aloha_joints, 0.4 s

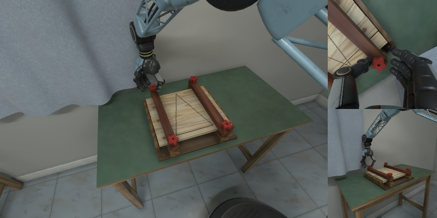R joints -16 56 -20 71 20 56 -35, 888 73 888, 0 0 -100, 88 47 0, 49, tips 0 -39 176, 30 34 178, 0 33 178, -30 34 178. Torso joints 503. Base. Camera 330 337 1385, 58 -34 -74, -56 -83 -5
[-0.286, 0.977, -0.358, 1.247, 0.358, 0.974, -0.612, 0.32, 0.000, -0.039, 0.176, 0.030, 0.034, 0.178, 0.000, 0.033, 0.178, -0.030, 0.034, 0.178, 0.503, 0.000, 0.000, 0.000]

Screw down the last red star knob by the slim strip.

[-0.265, 0.959, -0.322, 1.281, 0.324, 0.948, -0.745, 0.23, 0.000, -0.038, 0.176, 0.030, 0.019, 0.178, 0.000, 0.019, 0.178, -0.030, 0.019, 0.178, 0.503, 0.000, 0.000, 0.000]
